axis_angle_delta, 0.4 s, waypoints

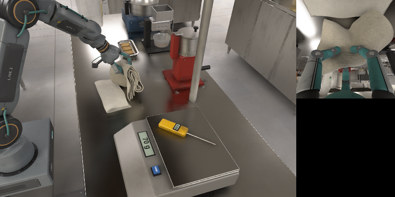R 556 305 147, 53 6 -85, 32 91 26, 36, tips 0 -23 147, 21 10 147, -27 16 148. Camera 397 -660 788, 21 73 -65, 96 -28 0

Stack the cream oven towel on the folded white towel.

position: -6.1 -0.7 -3.7; rotation: 0.83 0.26 0.50 0.1; gripper: 3.2; thumb: 0.0 0.1 0.0; index: -0.1 0.2 0.0; middle: 0.4 -0.3 -0.1
